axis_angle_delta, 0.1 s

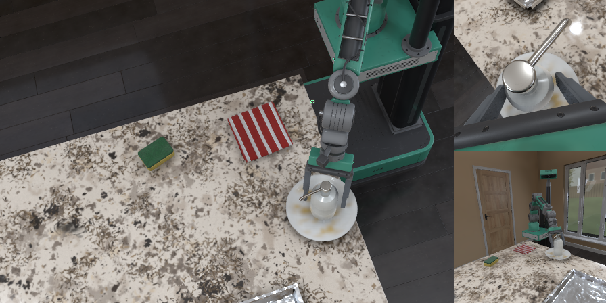R 379 563 91, 26 47 -85, 87 -49 0, 92. Camera 637 1109 1685, -2 -43 -90, -96 26 -10

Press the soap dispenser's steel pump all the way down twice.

position: 0.0 -0.1 0.1; rotation: 0.84 -0.54 0.01 0.1
